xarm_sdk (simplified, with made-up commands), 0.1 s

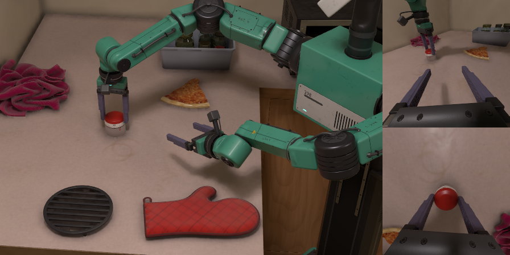R 427 -553 55, 0 0 -100, 61 -79 0, 60. L 354 -318 101, -7 -95 -31, -100 7 1, 80. Camera 1288 767 1181, -53 -60 -60, -76 65 2
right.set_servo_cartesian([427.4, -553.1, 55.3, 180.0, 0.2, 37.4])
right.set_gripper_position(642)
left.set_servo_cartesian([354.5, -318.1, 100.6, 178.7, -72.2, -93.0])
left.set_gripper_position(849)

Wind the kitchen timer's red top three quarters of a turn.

right.set_servo_cartesian([427.2, -553.2, 52.8, 180.1, 0.1, 37.3])
right.set_gripper_position(850)
left.set_servo_cartesian([354.4, -318.3, 100.4, 178.6, -72.2, -92.9])
